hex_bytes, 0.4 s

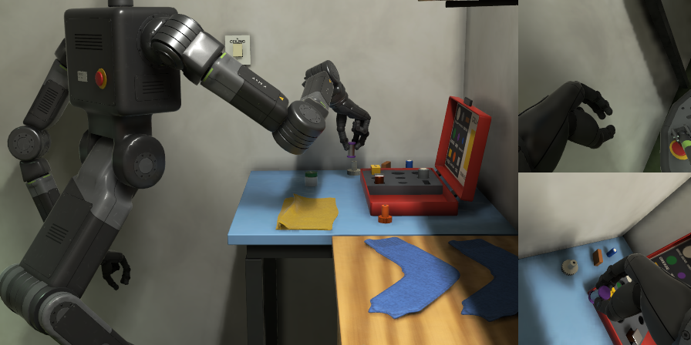R 246 371 1981, 0 100 0, 88 0 48, 12, tips 15 32 124, 24 58 126, 7 59 125, -10 42 56, -22 42 51. L -434 786 2050, 18 96 21, -63 28 -72, 16, tips 15 -31 124, 23 -62 125, 7 -63 125, -10 -40 66, -21 -39 59. Base. Camera 1274, -1 22 98, 100 2 0

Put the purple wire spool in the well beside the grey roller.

3A09FD81080880B921FFF80180F7FC8008008007F67F47FE7F580F801800800800800800800800800800D37800800800800800800800800800800800800800800800800800800
